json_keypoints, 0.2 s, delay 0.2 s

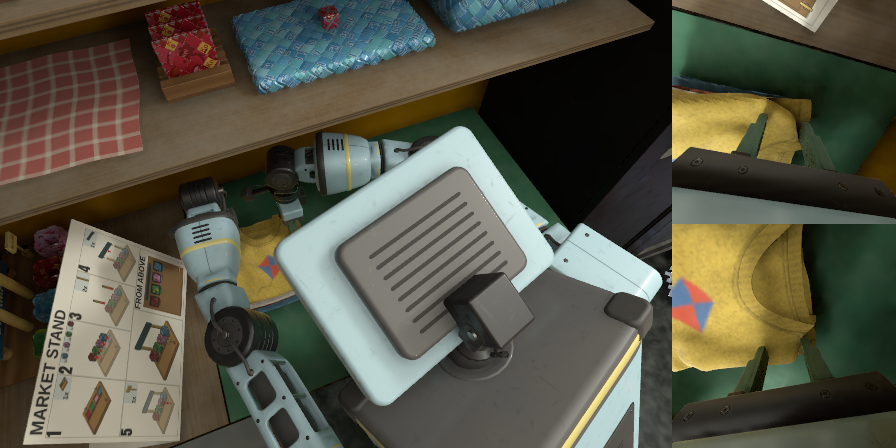R 624 -52 88, 0 7 -100, 92 -39 -3, 45. L 699 88 87, 6 -3 -100, 91 -40 7, 45. Base. Camera 127 216 980, 40 -33 -86, -70 -72 -4
{"right": {"points": [623.5, -60.8, 208.0, 593.9, -39.5, 89.2, 653.3, -64.8, 87.4]}, "left": {"points": [692.0, 91.6, 206.8, 728.6, 75.1, 89.2, 669.5, 101.0, 85.0]}, "base": [0.0, 0.0, 0.000]}

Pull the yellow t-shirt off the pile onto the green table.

{"right": {"points": [623.5, -60.7, 207.5, 597.3, -40.9, 88.7, 649.7, -63.2, 87.1]}, "left": {"points": [693.3, 91.4, 205.9, 726.0, 76.5, 87.9, 674.1, 99.3, 84.3]}}
